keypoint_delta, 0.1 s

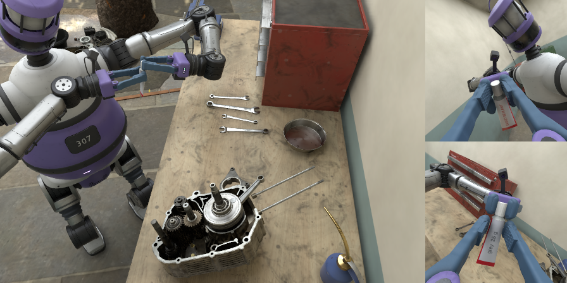R -222 646 798, 90 6 44, 44 -17 -88, 23. L -201 618 813, -94 -25 -25, -30 21 93, 14. Camera 961, -1 77 64, 100 1 0

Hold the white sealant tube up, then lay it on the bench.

R499500500503499495499501503 L500499500494506516505497483
